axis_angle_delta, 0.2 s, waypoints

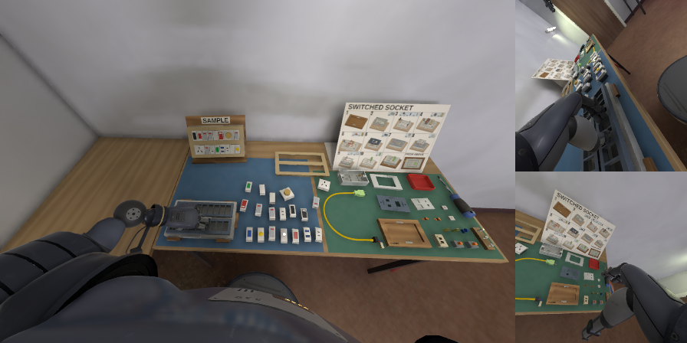R 360 -469 352, 0 0 -100, 97 -25 0, 96, tips 15 -12 123, 21 106 124, 4 106 125, -13 107 122, -28 104 102. L 288 276 40, 25 -6 -97, -25 96 -13, 20, tips 15 -30 124, 24 -65 125, 6 -65 124, -10 -43 56, -22 -42 51. Base. Camera 122 18 657, 59 13 -80, 23 -97 0

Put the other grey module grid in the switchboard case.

right position: 0.0 -0.1 0.0; rotation: 0.99 -0.15 0.00 0.1
left position: 0.1 -0.3 -0.2; rotation: -0.98 -0.20 0.01 1.8; gripper: 0.5; thumb: 0.3 -2.6 -1.0; index: -0.2 1.5 -0.5; middle: -0.1 0.7 -0.2; ring: 0.0 0.0 0.0; little: 0.1 0.1 0.1
base: 0.0 0.0 0.0
